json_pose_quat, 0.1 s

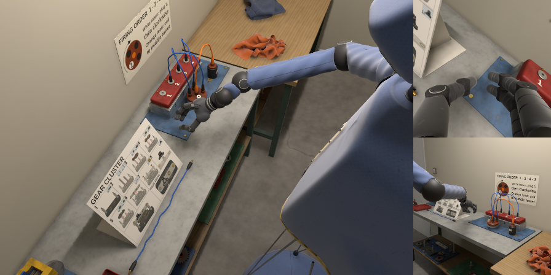R 822 -28 894, 53 49 -69, 81 -52 26, 22, tips 0 -23 177, 15 21 178, -15 21 178. Base. Camera 3 592 2148, 43 -41 -80, -69 -72 -1
{"arm": {"position": [0.822, -0.028, 0.894], "rotation": [0.073, -0.781, -0.484, -0.387], "gripper": 0.022, "thumb": [0.000, -0.023, 0.177], "index": [0.015, 0.021, 0.178], "middle": [-0.015, 0.021, 0.178]}, "base": [0.000, 0.000, 0.000]}

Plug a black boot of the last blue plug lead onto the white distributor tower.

{"arm": {"position": [0.790, -0.012, 0.885], "rotation": [0.081, -0.751, -0.582, -0.302]}}
